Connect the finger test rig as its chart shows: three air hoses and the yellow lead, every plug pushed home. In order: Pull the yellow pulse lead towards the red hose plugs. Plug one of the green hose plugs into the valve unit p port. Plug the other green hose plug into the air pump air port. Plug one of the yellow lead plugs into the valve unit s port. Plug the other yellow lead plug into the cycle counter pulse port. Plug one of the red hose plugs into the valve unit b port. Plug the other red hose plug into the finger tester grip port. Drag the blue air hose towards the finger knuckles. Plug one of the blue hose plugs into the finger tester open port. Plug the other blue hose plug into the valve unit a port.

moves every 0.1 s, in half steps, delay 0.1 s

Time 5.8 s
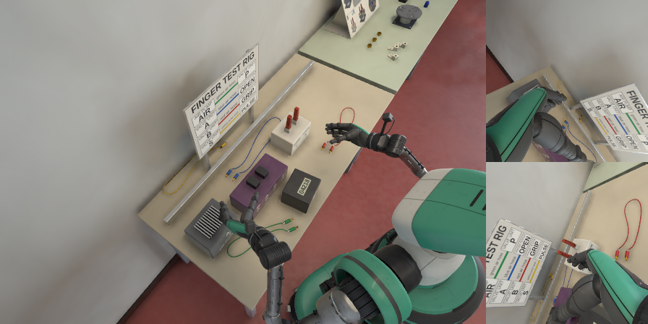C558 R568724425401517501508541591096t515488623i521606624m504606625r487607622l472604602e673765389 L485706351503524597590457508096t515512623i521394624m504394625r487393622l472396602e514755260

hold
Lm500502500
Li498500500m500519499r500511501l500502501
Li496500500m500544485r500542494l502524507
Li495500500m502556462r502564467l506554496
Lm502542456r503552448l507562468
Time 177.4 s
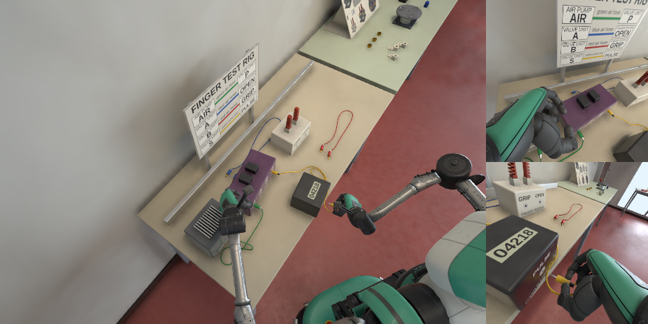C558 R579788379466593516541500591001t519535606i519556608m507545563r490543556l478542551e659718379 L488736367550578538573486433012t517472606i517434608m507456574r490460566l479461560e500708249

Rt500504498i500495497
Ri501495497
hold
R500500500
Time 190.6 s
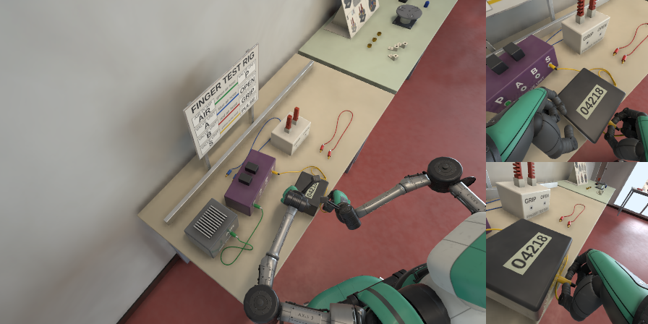C558 R571789384466593517545500589000t518536606i519556608m507545563r490543556l478542551e651719377 L545772378551586497550467420011t517472606i518436606m507456574r490460566l479461560e500720280

Li499497502
hold
Li499496503
R497500507 L500518498
L500522498i499495503
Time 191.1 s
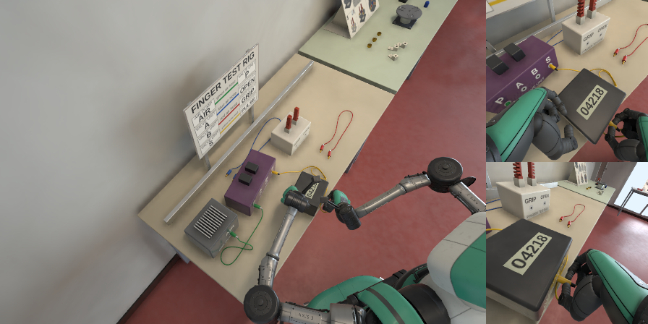C558 R571789384466593517545500589000t518536606i519555608m507545563r490543556l478542551e652719377 L544772378550586497551468420010t517472606i518437607m507456574r490460566l479461560e500720280

R494502510495500503500 L502526498
R488502513489500506500 L502528498
R488502513484502510500 Li498493503
R488502513478502511500
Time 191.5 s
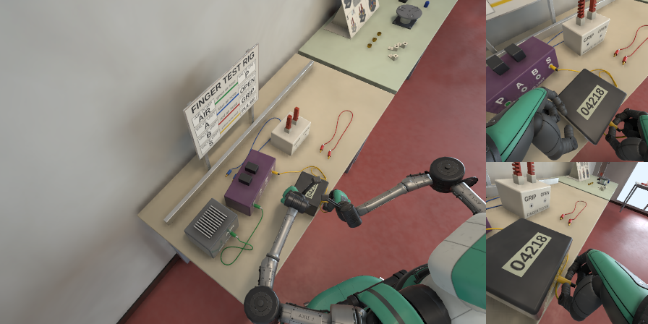C558 R570789384463592512545507589000t518536606i519555608m507545563r490543556l478542551e654719378 L544773378550587499551469420010t517472606i518437607m507456574r490460566l479461560e500720280

R490500512476500511500 Li498493503
R490500512476500513500 L502528498i498492503
R492498512476500513500 Li498492504
R492498512476500513500 Li498491504
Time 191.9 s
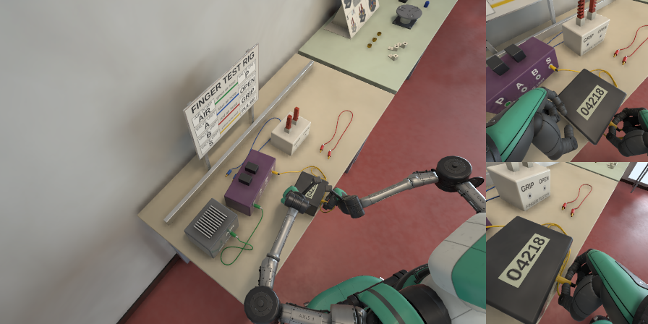C558 R570789383455589496544525586000t518535606i519555608m507545563r490543556l478542551e661720379 L545773378550587499551470419010t517472606i518437607m507456574r490460566l479461560e500720280

R492498512476500513500
R492498512476500513500 Li498491504
R490500512476500513500 Li498490504
R490500512478500513500
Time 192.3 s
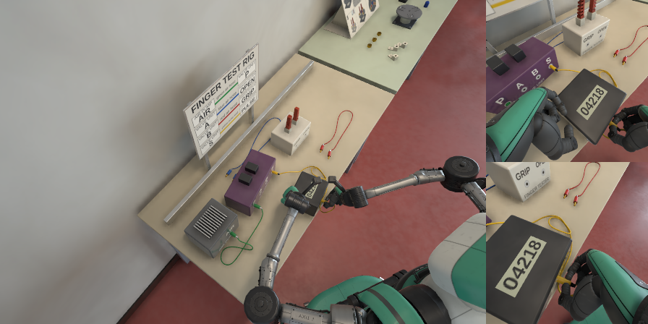C558 R570789383448584482541543580000t518535607i519555608m507545563r490543556l478542551e667722380 L545773378550587499551470419010t517472606i518437607m507456574r490460566l479461560e500720280

R490500512486500509500
Li497490504
hold
Li497489504
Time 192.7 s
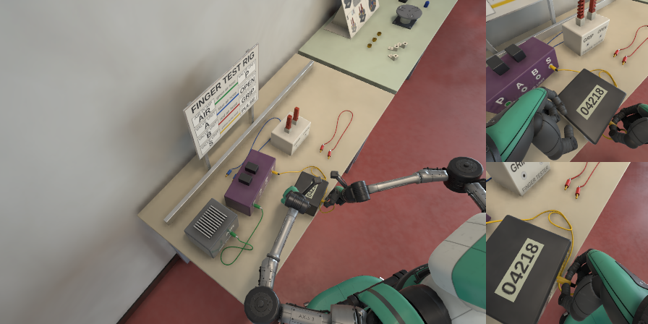C558 R570789383445580477539549578000t518535607i519555608m507545563r490543556l478542551e669723380 L545773378550587499551470419011t517472606i518436607m507456574r490460566l479461560e500720280

R492500510t504519489i504482486 L500526500
R499500504t501507497i501493496 L500516500495500497500i497489505
R504500499t500499500i500501500 L496502501498500498500
R505500497t500498500 L489488496499496496500
Rt500498500i500502500 L476476493498492492500
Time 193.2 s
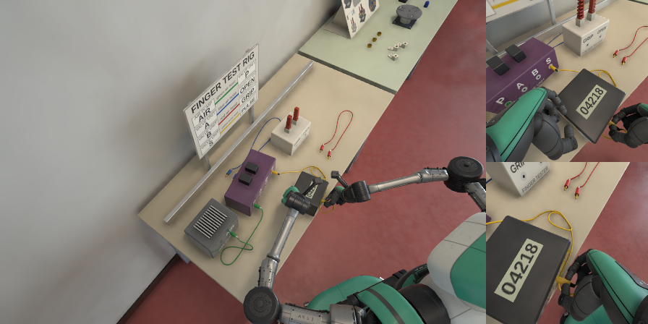C558 R570788383445580477539549578001t518534607i518556609m507545563r490543556l478542551e670723380 L544772378549587499551471419013t517472606i517432610m507456574r490460566l479461560e500720278

Rt500498500i500502500 L458470485502490491500i499496500
R502498498500498500500t499495499i499508499m500499502r500499501l500499501 L436466481509488494500i501505497
R503488497502496500500t499492501i499509500m500499505r500499502l500500503 L417464477516484497500i501508496
R508472498504492499500t499495500i499507500m500498507r500498506l500499504 L403458476518482496500i501508497
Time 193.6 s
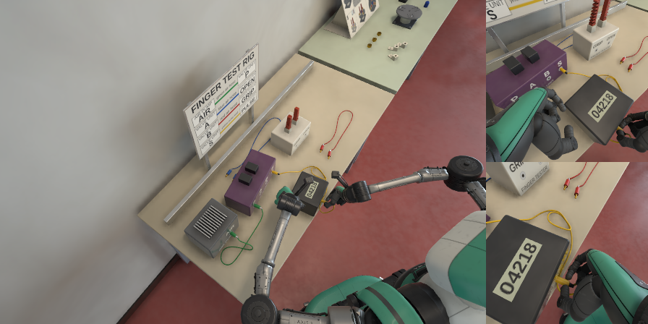C558 R571788382445580476539549578008t518530607i518561608m507544564r490542556l478542551e671722380 L534766376553584507556471423015t517472606i516428610m507456574r490460566l479461560e498716268

R517454502506484499500t499500500m500499507r500499504l501497504 L392450475518482496500
R526442509508474498500t500502499m499500506l501498505 L386442474516482499500
R540430526514458497500t500502499r500498503l500500503 L386436474516482499500
R554424541518444498500m500500503r500498503l500500503 L390430475514484499500
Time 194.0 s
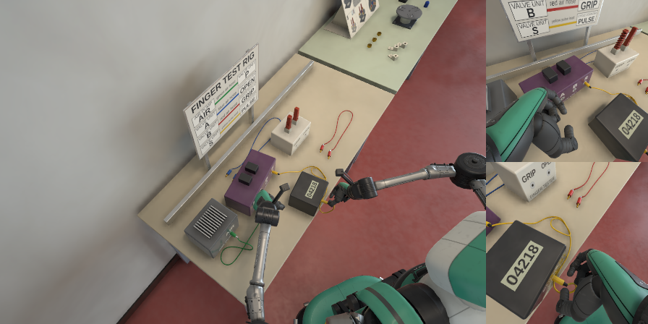C558 R575778383449582473527545585012t517527607i517566608m506543572r490541561l479539557e679716381 L512755371552582524566479428012t517472606i517434608m507456574r490460566l479461560e499711254

R561424556523438501500r500499503 L401426477512486499500
R565432562524436505500m500500501r500500502 L416428480510490500500
R566438565522438505500 L439440485508492500500
R563444562518446506500r500501501 L459456491
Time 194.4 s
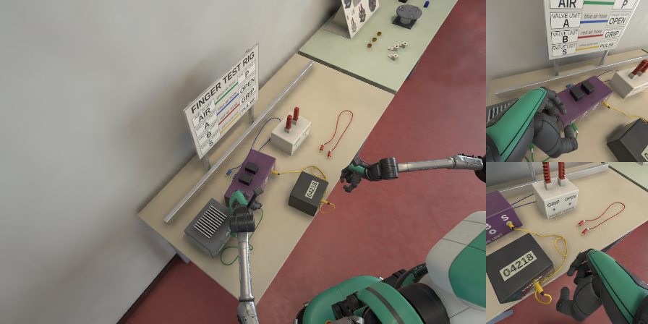C558 R588764395462586466486531594011t517528606i517566608m506543574r490539564l478539559e697709377 L492740368550579536572485432012t517472606i517434608m507456574r490460566l479461560e500708249

R549454547511462506500r500501501 L479476496502498500500
R534466532507476505500r500501501 L494492499
R516482515504488501500
hold
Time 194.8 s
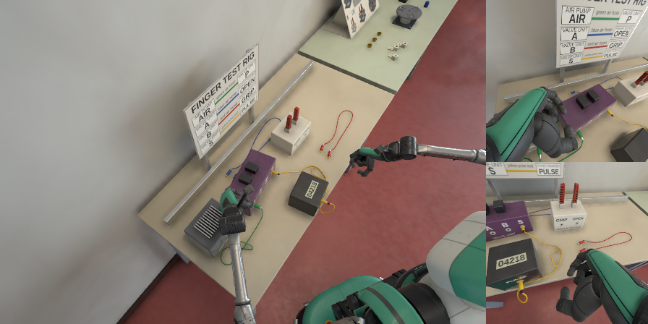C558 R597755404467587464462523590011t517528606i517566608m506543574r490540566l478539559e705708374 L488736367550578538573486433012t517472606i517434608m507456574r490460566l479461560e500708249

hold
hold
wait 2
L504500499
R500502498
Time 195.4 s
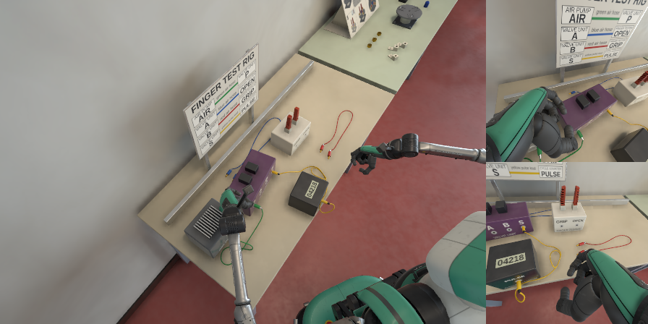C558 R597755404467587464462523590011t517528606i517566608m506543574r490540566l478539559e705708374 L488736367550578538573486433012t517472606i517434608m507456574r490460566l479461560e500708249

hold
hold
hold
B501501500
B506503499
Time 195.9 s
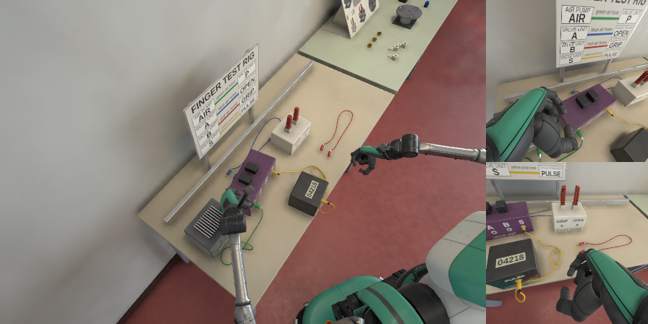C558 R597755404467587464462523590011t517528606i517566608m506543574r490540566l478539559e705708374 L489736367550578538573486433012t517472606i517434608m507456574r490460566l479461560e499708249

B512507499
B519511498
B525514497
B531517496
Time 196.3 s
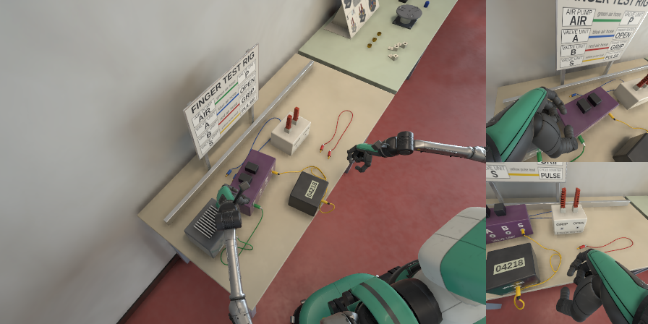C558 R592755409467587464463522590011t517528606i517566608m506543574r490540566l478539559e699708379 L483736372550578537573486433012t517472606i517434608m507456574r490460566l479461560e493708255

B535520496
R500500502 B538521496
B539522496
B540522495
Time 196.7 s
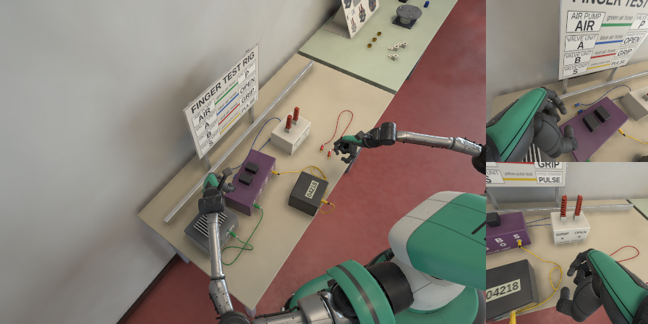C558 R579755420467587465464523590011t517528606i517566608m506543574r490540566l478539559e686708389 L470736385551578537572486432012t517472606i517434608m507456574r490460566l479461560e479708267

B539522495
B536520496
B532518497
B528516497
